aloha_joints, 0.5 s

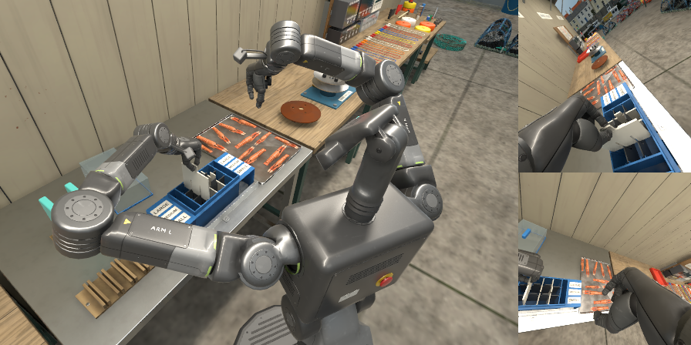R joints 128 7 -78 80 -92 102 -107, 433 52 1309, 0 0 -100, 100 0 0, 19, tips 15 23 124, 15 71 125, 7 44 75, -10 40 66, -21 39 59. L joints -48 117 51 106 125 -45 -27, 461 238 1082, 4 -9 -100, -58 81 -10, 0, tips 15 -40 124, 16 -53 126, 7 -45 63, -10 -43 56, -22 -41 51. Torso joints 314. Base. Camera -274 393 1753, 65 -35 -68, -41 -91 7
[-0.832, 2.041, 0.896, 1.847, 2.185, -0.790, -0.464, 0.00, 0.015, -0.040, 0.124, 0.016, -0.053, 0.126, 0.007, -0.045, 0.063, -0.010, -0.043, 0.056, -0.022, -0.041, 0.051, 2.238, 0.119, -1.367, 1.391, -1.610, 1.773, -1.875, 0.20, 0.015, 0.023, 0.124, 0.015, 0.071, 0.125, 0.007, 0.044, 0.075, -0.010, 0.040, 0.066, -0.021, 0.039, 0.059, 0.314, 0.000, 0.000, 0.000]

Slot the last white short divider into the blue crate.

[-0.925, 2.058, 0.755, 1.873, 2.190, -0.574, -0.561, 0.00, 0.017, -0.053, 0.119, 0.019, -0.040, 0.120, 0.007, -0.045, 0.063, -0.010, -0.043, 0.056, -0.021, -0.041, 0.051, 2.237, 0.119, -1.367, 1.392, -1.610, 1.772, -1.874, 0.20, 0.015, 0.023, 0.125, 0.015, 0.071, 0.125, 0.007, 0.044, 0.075, -0.010, 0.040, 0.066, -0.021, 0.039, 0.059, 0.314, 0.000, 0.000, 0.000]
